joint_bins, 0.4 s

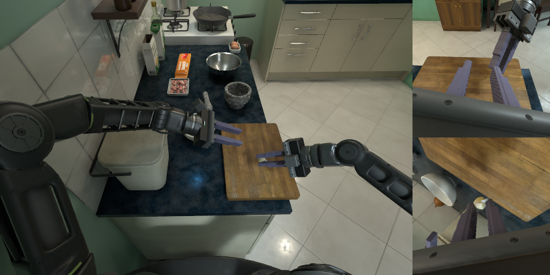R joints -81 -61 -86 126 -45 46 68, 463 -200 109, 37 69 -62, -69 -24 -68, 18. L joints 3 31 17 108 55 44 48, 501 -112 186, 4 -91 -42, -98 5 -21, 33. Torso joints 530. Camera 50 -3 706, 66 -1 -75, -2 -100 0

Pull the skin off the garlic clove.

132 102 131 111 139 156 51 24 117 169 126 86 101 158 126 78 132
